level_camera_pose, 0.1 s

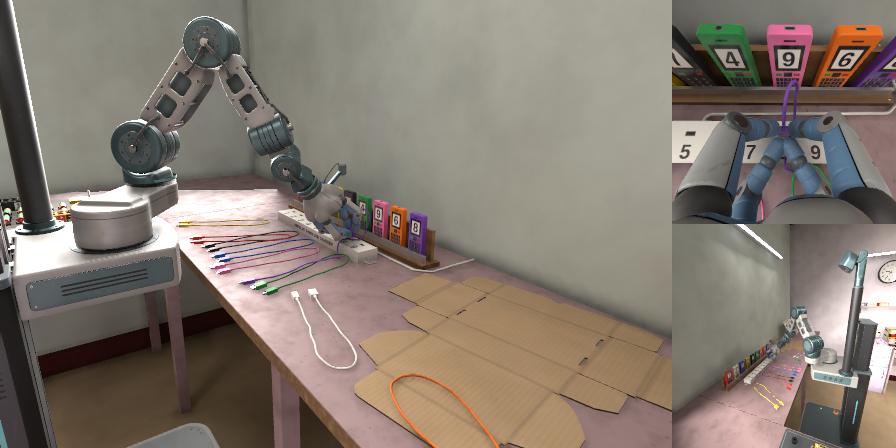R 33 358 1093, 56 75 37, -5 47 -88, 10, tips 0 -20 156, 20 0 156, 0 9 152, -10 0 152. Base. Camera 416, 0 30 95, 100 -1 0
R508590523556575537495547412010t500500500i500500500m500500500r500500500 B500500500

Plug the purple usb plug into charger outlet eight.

R508590523556575537495547412000t500514494i474502485m500488492r513500492
